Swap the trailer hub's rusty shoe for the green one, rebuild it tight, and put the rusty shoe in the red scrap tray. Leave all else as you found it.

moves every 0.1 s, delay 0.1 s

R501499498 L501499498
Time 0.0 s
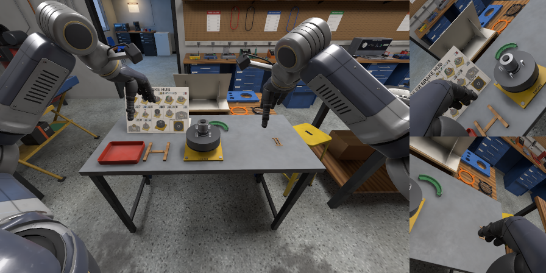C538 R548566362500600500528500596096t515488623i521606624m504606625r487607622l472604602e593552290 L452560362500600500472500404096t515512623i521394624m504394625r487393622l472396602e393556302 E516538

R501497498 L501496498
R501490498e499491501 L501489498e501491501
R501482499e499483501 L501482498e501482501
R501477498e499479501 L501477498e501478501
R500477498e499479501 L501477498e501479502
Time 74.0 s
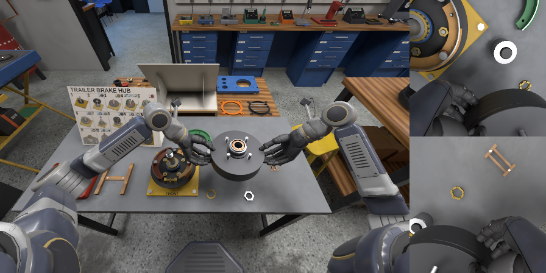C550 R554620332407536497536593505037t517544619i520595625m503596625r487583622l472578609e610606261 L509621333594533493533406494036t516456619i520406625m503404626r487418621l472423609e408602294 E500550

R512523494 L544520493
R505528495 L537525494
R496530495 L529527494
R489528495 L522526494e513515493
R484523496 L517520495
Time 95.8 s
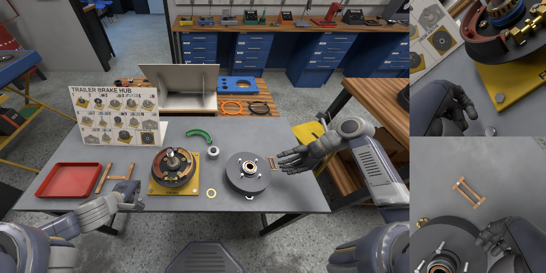C549 R575635332410544496543590507064t515508624i521586626m504586625r488586622l472589609e613605255 L432664308501600500500500400011t517471607i518435608m506456574r490459566l478461559e376583233 E500550

L501466519t500499499i500502499
L503458526t500499500i500501500e491467535
L511462532500501501500i500502500e496474547
L519471537t500501501i500499501e502487553
L527483540t500500501i500500501e508501557
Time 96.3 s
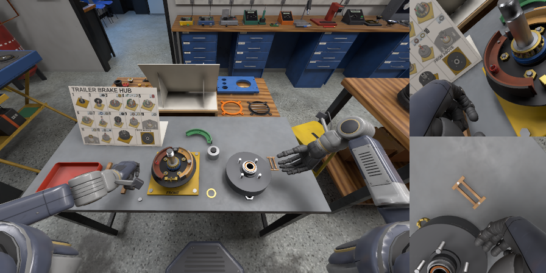C549 R575635332410544496543590507064t515508624i521586626m504586625r488586622l472589609e614605255 L434647320500600500499500400007t517468606i518438607m506456574r490460566l479461559e373570250 E500550

L531494539e515509558
L526502530
L517506520501500500500
L508504508t500500499i500500499
L501501501
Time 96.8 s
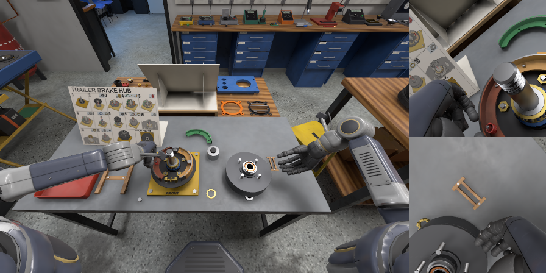C550 R575635332410543496543590507064t515508624i521586626m504586625r488586622l472589609e613605254 L448644339500600499499499400007t517469607i518437608m506456574r490460566l479461559e379574276 E500550

hold
hold
hold
hold
L499507499
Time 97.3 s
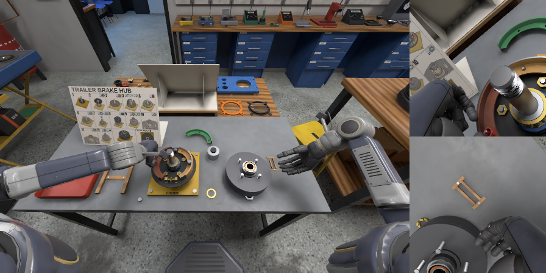C549 R575635332410543496543590507064t515508624i521586626m504586625r488586622l472589609e613605255 L448644339500600500499500400007t517469606i518437607m506456574r490460566l479461559e380575276 E500550

L499514499
L499516499
L499514499
L499508499
Le500499501
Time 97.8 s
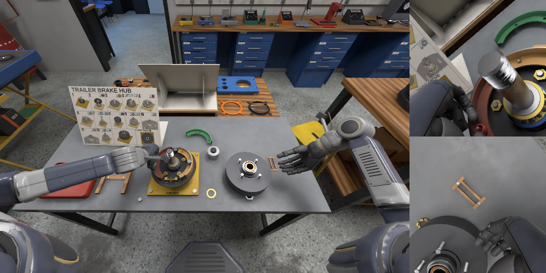C549 R575635332410544496543590507064t515508624i521586626m504586625r488586622l472589609e613605255 L448650339500600500499500400007t517469606i518438607m506456574r490460566l479461559e380579275 E500550

Lt500495500i500503501
hold
Li500504501
Lt500502500i500504500
Li501505500
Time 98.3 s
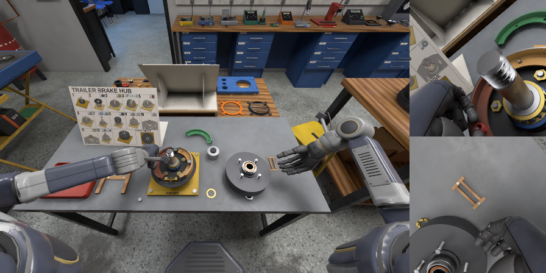C549 R575635332410543496543590507064t515508624i521586626m504586625r488586622l472589609e613605255 L448651340500600501499501400004t517466607i518439608m506456574r490460566l479461559e380579275 E500550

Li501505500
Li500502500
Lt501497499i500501499r500500499
Lt501495498i500502498m500500497r500500497l500500498
Ll501500497
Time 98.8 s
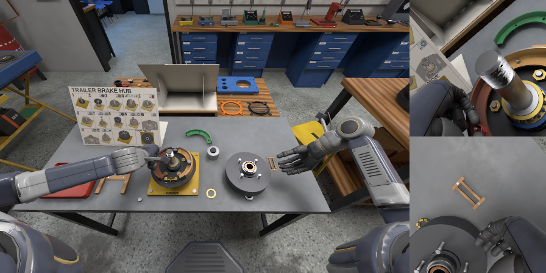C549 R575635332410543496543590507064t515508624i521586626m504586625r488586622l472589609e613605255 L448651339500600501499501400003t517468606i519442608m506456574r490460566l479461559e380579276 E500550

Lt501497499m500500497r500500497
Lm500500497r500500497l501499497
L498499499
L498495499m500500497r500500497l500500498
L498490499m500500497r500499497l500500498
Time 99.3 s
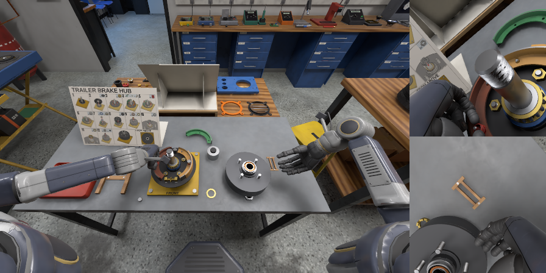C549 R575635332410543496543590507064t515508624i521586626m504586625r488586622l472589609e613605255 L448651339500600500499500400003t518466606i518441608m507456569r490460561l479460555e380579276 E500550

L499487499m500500497l500499498
L500486499t499499499m500500499r500499499l500499500
L501484499m500500501r500499501
L500487499e499488503
Lm500500502r500500501e499493502
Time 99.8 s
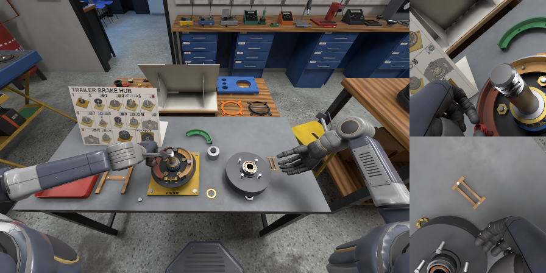C549 R575635332410544496543590507064t515508624i521586626m504586625r488586622l472589609e613605255 L448644339500600500499500400003t518466606i518442608m507456566r490459559l478460554e379575275 E500550

hold
hold
hold
L492499490
L482500481
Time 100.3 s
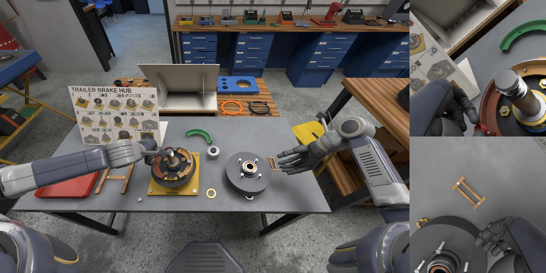C550 R575634332410543496543590507064t515508624i521586626m504586625r488586622l472589609e613605255 L446642337500600500499500400003t518466606i518442608m507456568r490459560l478460554e378572273 E500550

L473504472
L467508465e486492448
L467516463e491494447
L471525464
L476532466
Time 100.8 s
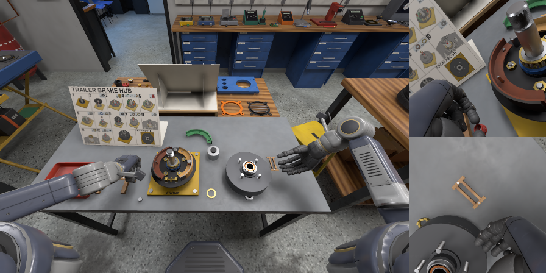C549 R575635332410543496543590507064t515508624i521586626m504586625r488586622l472589609e614605255 L432648322500600500499500400003t518466606i518442608m507456568r490459560l478460554e373570252 E500550

R500500500 L480536470
L485537476
L489536482
L494528490
L498518497t500499500i501502499l500500501
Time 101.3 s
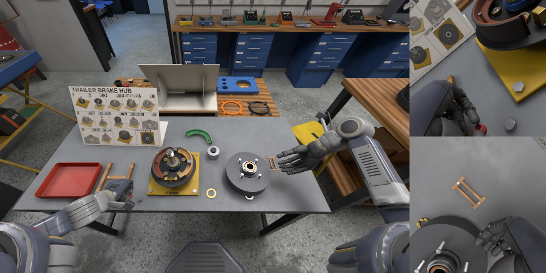C549 R575635332410544496543590507064t515508624i521586626m504586625r488586622l472589609e613605255 L423669309500600500499500400003t518466606i518442608m507456568r490459560l478460554e376582229 E500550

L500508499i500501500l500500501
Lt500501500i500499500l500500499
Lt500503501i499498500l500500499
Lt500505502i499496500
Lt500505501i499494500l500500501
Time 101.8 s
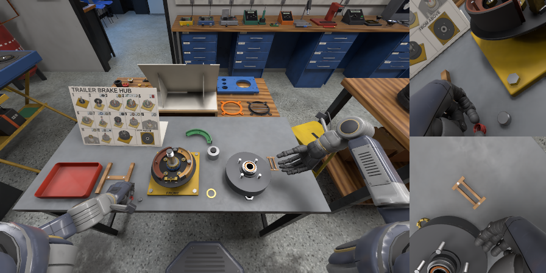C549 R575635332410544496543590507064t515508624i521586626m504586625r488586622l472589609e613605255 L423671309500600500499500400005t517468607i518440608m507456568r490459560l478460554e377583229 E500550

Lt500502499m500500502r500500502l501501502
Lt500501499m500500505r500500503l501501504
L500498500r500499503l501501504
L500490499m500500504r500500502
L500481499r500500502l500500502
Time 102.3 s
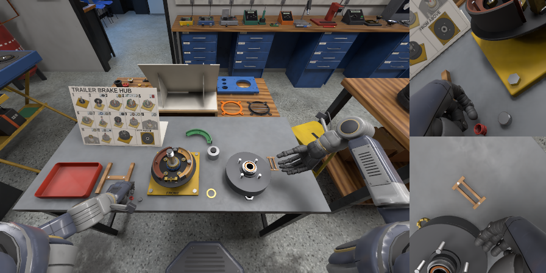C549 R575635332410544496543590507064t515508624i521586626m504586625r488586622l472589609e613605255 L423670309500600500499500400012t518472606i517435608m507456573r490458563l479461558e377583229 E500550

L500478499e493478505
L500479499r500501501
L500487499r500501501
hold
hold
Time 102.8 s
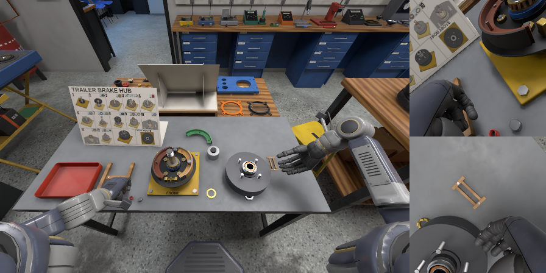C549 R575635332410544496543590507064t515508624i521586626m504586625r488586622l472589609e613605255 L423661309500600500499500400012t518472606i517435608m507456574r490460566l478461559e374574230 E500550

Lr500500501
hold
Lt500502504i500496506m499500504
Lt500513513i500484515m499496521
Lt501525518i502471517m498474543
Lt500532512i505467509m499449544
Lt498527503i505481501m501445526
Lt497515498i505490498m502462507
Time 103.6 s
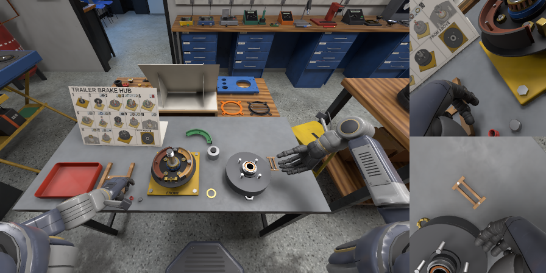C549 R575635332410544496543590507064t515508624i521586626m504586625r488586622l472589609e613605255 L423661309500600500499500400077t518502625i520400626m504420623r490460566l478461559e374574230 E500550

hold
hold
Lt500501500
Lt500501500
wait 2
L501493501500496499500t500489501i500510501m501506500
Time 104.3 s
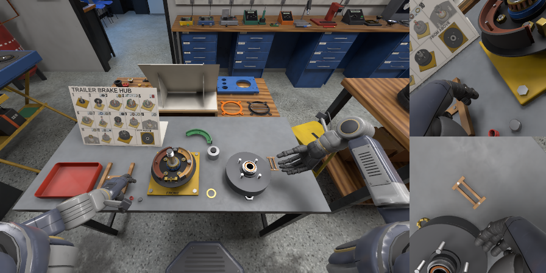C549 R575635332410544496543590507064t515508624i521586626m504586625r488586622l472589609e613605255 L423661309500600500499500400096t515512623i524394624m506394625r490460566l478461559e374574230 E500550

L502485503500492499500t500483501i500516501m501512500
L503478504500488500500t500485501i500514501m500512500
L504473506500484501500t500487500i500512500m500512500
L505471508501482501500t500486500i500512500m500512500
L506472508501483500500t500487500i500511500m500512500
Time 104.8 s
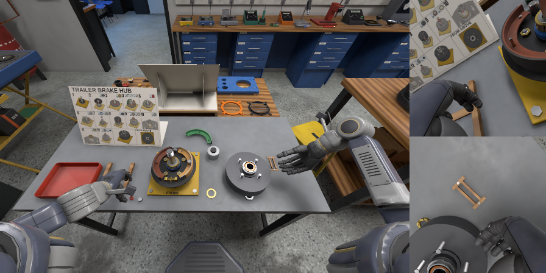C549 R575635332410544496543590507064t515508624i521586626m504586625r488586622l472589609e613605255 L424649312500600501524501403061t515490624i524416625m506412625r490460566l478461559e375579233 E500550

L507475510500483500500t500489500i500512500m500512500e501518530
L508479513500482501500t500491500i500512500m500512500e502522541
L510484516500482501500t500491500i500513500m500512500e507525548
L512488519500483500500t500491500i500506500m500512500e513525552
L514491522500483500500t500498500i500504500m500505500e518523555
